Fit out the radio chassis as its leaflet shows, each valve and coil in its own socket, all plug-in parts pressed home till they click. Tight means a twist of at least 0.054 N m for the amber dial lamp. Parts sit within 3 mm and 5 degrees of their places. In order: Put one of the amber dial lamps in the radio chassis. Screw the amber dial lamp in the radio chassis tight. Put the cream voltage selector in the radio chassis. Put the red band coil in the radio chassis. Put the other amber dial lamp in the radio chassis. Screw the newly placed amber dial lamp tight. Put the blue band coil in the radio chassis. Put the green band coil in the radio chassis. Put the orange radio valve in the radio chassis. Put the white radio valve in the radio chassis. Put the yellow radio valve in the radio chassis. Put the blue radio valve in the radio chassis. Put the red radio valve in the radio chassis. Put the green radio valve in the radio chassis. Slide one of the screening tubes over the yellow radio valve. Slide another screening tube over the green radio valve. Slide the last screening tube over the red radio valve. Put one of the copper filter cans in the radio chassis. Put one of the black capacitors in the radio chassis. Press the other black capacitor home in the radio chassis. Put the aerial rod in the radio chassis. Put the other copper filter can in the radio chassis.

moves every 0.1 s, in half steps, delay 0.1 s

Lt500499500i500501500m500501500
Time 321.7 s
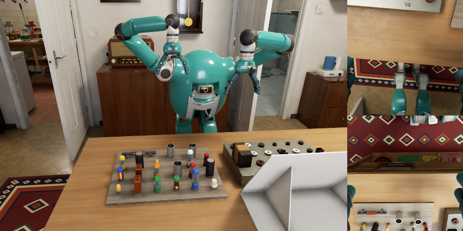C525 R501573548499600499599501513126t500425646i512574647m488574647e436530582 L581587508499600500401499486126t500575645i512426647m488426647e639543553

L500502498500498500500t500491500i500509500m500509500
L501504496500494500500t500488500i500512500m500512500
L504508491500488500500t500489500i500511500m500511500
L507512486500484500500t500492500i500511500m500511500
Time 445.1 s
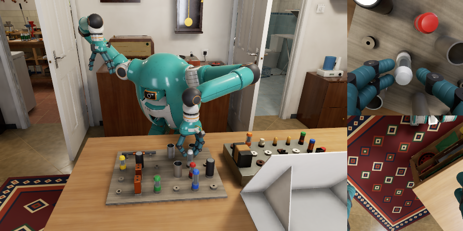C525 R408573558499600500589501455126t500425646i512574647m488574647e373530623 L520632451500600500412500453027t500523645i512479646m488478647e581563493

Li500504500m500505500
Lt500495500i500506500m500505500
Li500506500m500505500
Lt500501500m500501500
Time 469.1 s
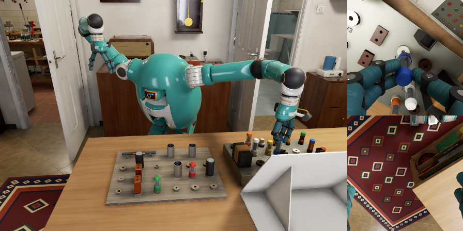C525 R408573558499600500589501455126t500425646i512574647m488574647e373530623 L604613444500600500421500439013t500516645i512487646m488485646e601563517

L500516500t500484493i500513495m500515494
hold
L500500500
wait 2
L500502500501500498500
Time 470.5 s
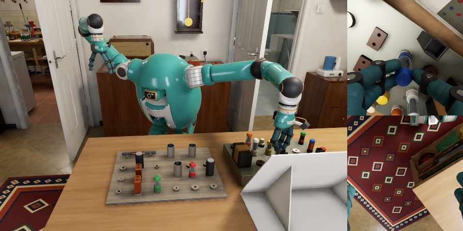C525 R408573558499600500589501455126t500425646i512574647m488574647e373530623 L604620444502600501421502439013t500516645i512487646m488485647e602564517

L500510500
L500520500
L500526500
L502532501t500482492i500515494m500516494
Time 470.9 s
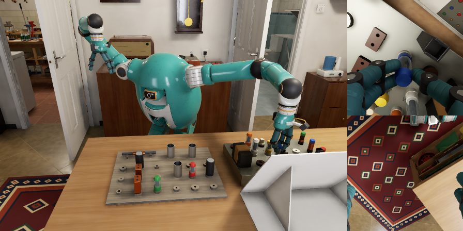C525 R407573558499600500589500455126t500425646i512574647m488574647e373530623 L604621444502600500421501439012t500515644i512487646m488485646e602564517

L504532499t500479490i500516493m500518493
L504528499t500477489i500518492m500520492
L502514500
L502502500
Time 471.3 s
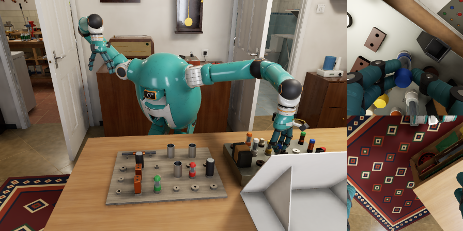C525 R407573559499600500589500455126t500425646i512574647m488574647e373530623 L604621444502600500421502439011t500515644i512487645m488485646e601563517

L502496500
L502492500
L502492500
hold
hold
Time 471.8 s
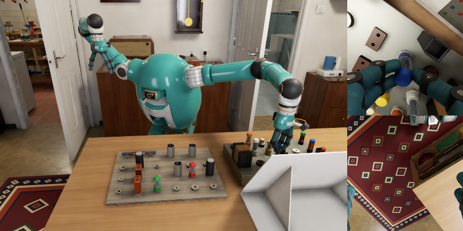C525 R408573558499600500589501455126t500425646i512574647m488574647e373530623 L604621444502600501421502439012t500515644i512487646m488485646e601563517

L500496500t500488495i500509496m500510496
L500498500t500499500i500500501m500500501
Lt500501500i500498500m500498500
L502496500t500503500i500498500m500497500
L502490500t500503499i500497499m500497499
L500478500t500503499i500497499m500497499
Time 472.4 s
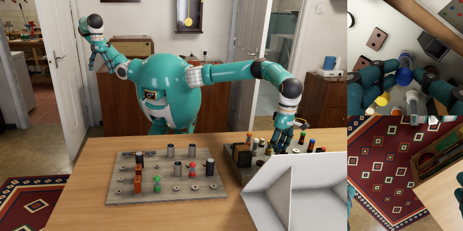C525 R408573558499600500589501455126t500425646i512574647m488574647e373530623 L604620444502600501421502439018t500519645i512485646m488483647e602563517

L498462500i500497500
L489450498t500501500i500496500m500497500
L457458494500494500500t500501501i500497501
L424474491500490500500t500501501i500497501
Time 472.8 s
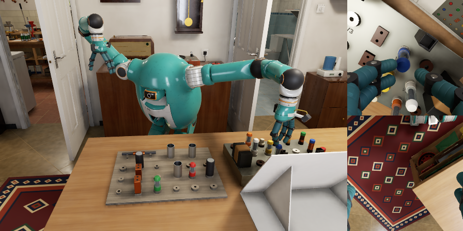C525 R408573558499600500589501455126t500425646i512574647m488574647e373530623 L602611444501600501421502439023t500521644i512481646m488480646e601563517

L407492491500488500500t500501501
L403504490500488500500
L403510488500488502500t500501500
L403514488500488502500
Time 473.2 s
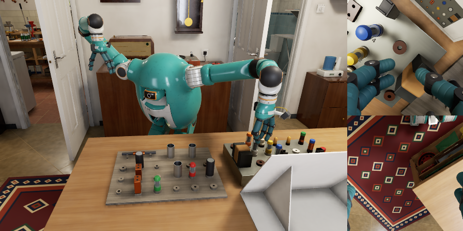C525 R407573558499600500589501455126t500425646i512574647m488574647e373530623 L582610441502600500427502432026t500522645i512479647m488479646e599562513

L403514490500488502500
L403514490500488502500
L403516490500488500500
L403516490498488500500
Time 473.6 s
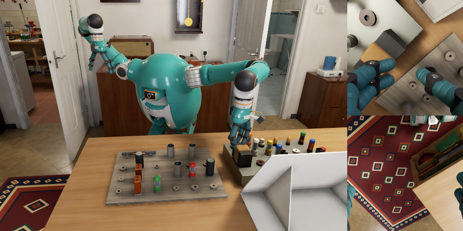C525 R408573558499600500589501455126t500425646i512574647m488574647e373530623 L561613439501600501434501425027t500523645i512479647m488479646e593561506

L403516490499490502500e460492462
L407516489500490502500
L407518489500488500500
L409526491500488500500
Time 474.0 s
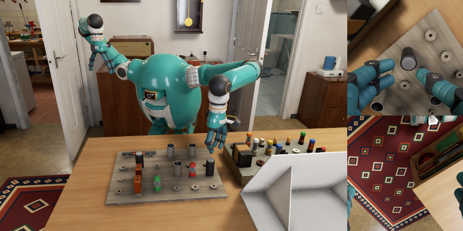C525 R407573558499600500589501455126t500425646i512574647m488574647e373530623 L539617436500600501440501420027t500523645i512479647m488479646e584560497

L420528492498490500500
L438528492499492502500
L462528495500494502500
L481524498
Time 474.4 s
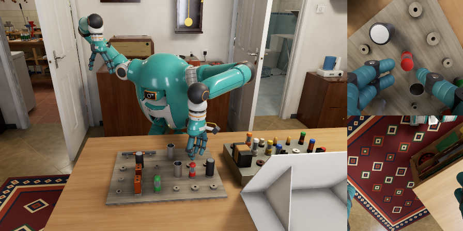C525 R407573558499600500589501455126t500425646i512574647m488574647e373530623 L523623434500600500446500416027t500523645i512479647m488479646e574561489

L494514499498498500500
hold
hold
hold
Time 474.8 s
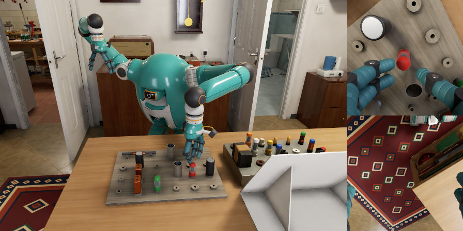C525 R408573558499600500589501455126t500425646i512574647m488574647e373530623 L522626434500600500447500415027t500523645i512479647m488479646e573562488

L500510500
L500520500
L500530500
L500536500
